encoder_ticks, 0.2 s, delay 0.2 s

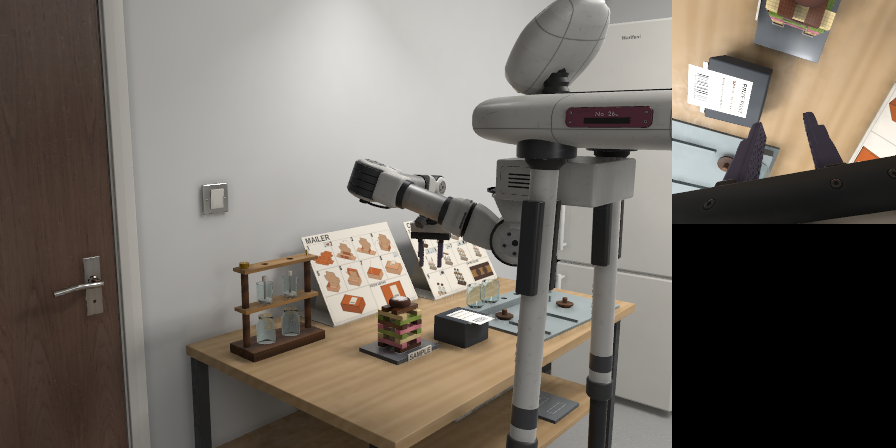R joints -25 109 93 110 74 80 -22, 639 -240 1002, 0 0 -100, 88 47 0, 41. Torso joints 682. Base. Camera -401 1201 1419, 69 -70 -17, -71 -70 -1
1768,3283,3112,3301,2886,2963,1802,41,682,0,0,2048

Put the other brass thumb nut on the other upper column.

1768,3283,3112,3301,2886,2963,1802,41,682,0,-67,2049
